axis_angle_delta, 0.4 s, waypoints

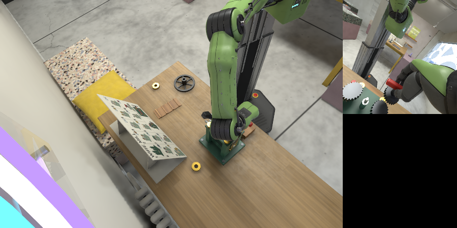R 407 -420 304, -10 22 -97, -31 92 24, 11, tips 15 32 124, 24 57 125, 6 58 125, -10 43 55. Base. Camera 699 -753 1071, -49 12 -86, 42 90 -11

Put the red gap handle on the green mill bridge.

position: 0.0 0.1 0.1; rotation: -0.84 -0.50 0.20 0.1; gripper: 0.0; thumb: 0.3 1.9 -0.7; index: -0.2 -1.1 -0.4; middle: 0.0 -0.7 -0.3; ring: 0.0 0.0 0.0
base: 0.0 0.0 -6.5
